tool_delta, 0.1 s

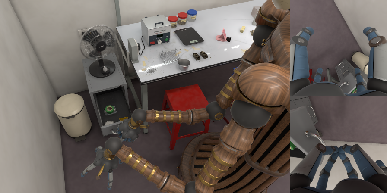R -159 1199 696, -40 91 6, -46 -14 -88, 6, tips 0 -13 176, 11 0 175, 0 12 176, -11 0 176. L -256 1167 490, -34 94 2, -85 -29 -44, 195, tips 0 110 179, 110 0 179, 0 -110 179, -110 0 179. Camera 1259, -1 76 66, 100 2 0

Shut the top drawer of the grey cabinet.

R506491529501498500508t500497503i506500503m500504503r494500503 L500500500
